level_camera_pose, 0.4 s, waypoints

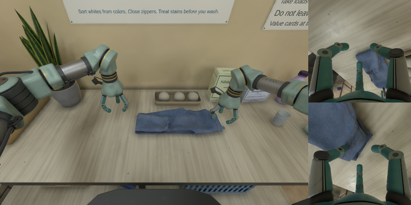R 342 533 480, -4 100 0, 99 4 16, 65, tips 0 -40 147, 35 20 147, -35 20 147. L -174 451 470, 0 100 0, -9 0 100, 60, tips 0 38 147, 33 -19 147, -33 -19 147. Base. Head 0 42. Camera 1449, 0 67 74, 100 0 0
R586633370496600500599504516065t500500500i500500500m500500500 L457613367500600500491500600060t500500500i500500500m500500500 B500500500 E500500

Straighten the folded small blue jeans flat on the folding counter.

R585643370495600500599505516065
